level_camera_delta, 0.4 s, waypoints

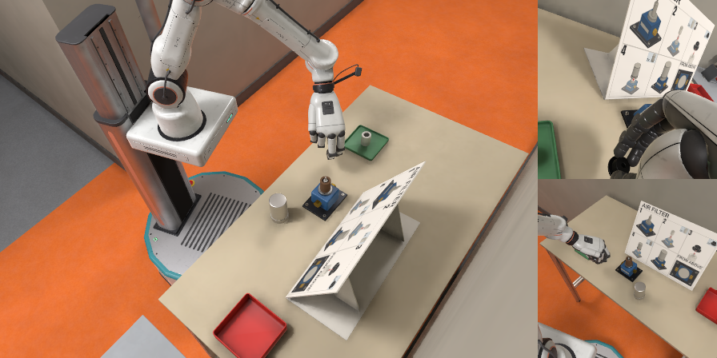R 114 1034 894, -1 100 -1, 8 -1 -100, 16, tips 22 49 176, 34 87 178, 8 87 178, -15 61 79, -31 59 72. Base. Camera 1103, -7 80 60, 100 9 0

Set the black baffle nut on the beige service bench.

R499543500500503499485t501507498i499496499m500496499r500500500l501500501 B500500500
